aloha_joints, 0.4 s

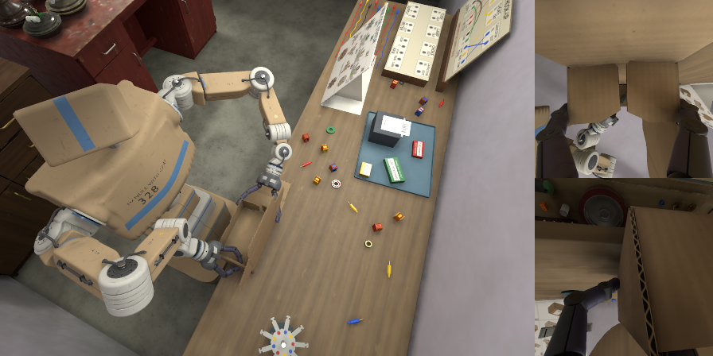R joints 118 4 -128 129 -63 -43 118, 437 -123 836, 68 12 -72, -10 99 7, 5, tips 0 -12 143, 0 10 144. L joints 83 46 -102 97 -14 31 -27, 420 73 860, 0 -93 -38, 100 1 0, 126, tips 0 80 143, 0 -80 142. Torso joints 392. Base. Camera 605 -187 1785, -20 39 -90, 91 41 -3
[1.447, 0.808, -1.788, 1.697, -0.252, 0.544, -0.478, 1.00, 0.000, 0.080, 0.143, 0.000, -0.080, 0.142, 2.051, 0.075, -2.229, 2.250, -1.094, -0.753, 2.053, 0.04, 0.000, -0.012, 0.143, 0.000, 0.010, 0.144, 0.392, 0.000, 0.000, 0.000]

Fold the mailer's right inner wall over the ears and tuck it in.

[1.448, 0.806, -1.789, 1.694, -0.253, 0.548, -0.479, 1.00, 0.000, 0.078, 0.143, 0.000, -0.080, 0.143, 2.052, 0.081, -2.231, 2.255, -1.092, -0.758, 2.051, 0.00, 0.000, 0.004, 0.137, 0.000, -0.012, 0.134, 0.392, 0.000, 0.000, 0.000]
